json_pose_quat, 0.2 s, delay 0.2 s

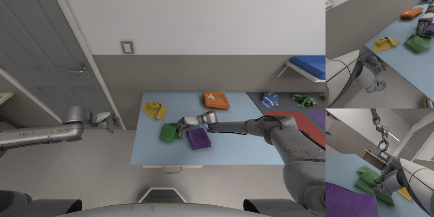R 555 -124 797, -6 55 -84, 0 84 55, 0, tips 17 40 135, 24 53 135, 6 48 133, -11 52 132. L 485 292 929, -15 -17 -97, -94 33 8, 36, tips 14 -25 134, 25 -77 136, 6 -77 135, -11 -77 132. Base. Head 0 48. Camera 134 1 1498, 67 0 -74, 0 -100 0
{"right": {"position": [0.555, -0.124, 0.797], "rotation": [0.027, 0.008, -0.958, -0.285], "gripper": 0.000, "thumb": [0.017, 0.040, 0.135], "index": [0.024, 0.053, 0.135], "middle": [0.006, 0.048, 0.133], "ring": [-0.011, 0.052, 0.132]}, "left": {"position": [0.485, 0.292, 0.929], "rotation": [0.109, 0.577, -0.809, 0.025], "gripper": 0.036, "thumb": [0.014, -0.025, 0.134], "index": [0.025, -0.077, 0.136], "middle": [0.006, -0.077, 0.135], "ring": [-0.011, -0.077, 0.132]}, "base": [0.000, 0.000, 0.000], "head": [-0.001, 0.837]}

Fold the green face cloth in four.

{"right": {"gripper": 0.011, "thumb": [0.016, 0.032, 0.134], "index": [0.025, 0.068, 0.136], "middle": [0.007, 0.069, 0.136], "ring": [-0.011, 0.068, 0.132]}, "left": {"thumb": [0.015, -0.025, 0.134], "index": [0.025, -0.077, 0.135]}}
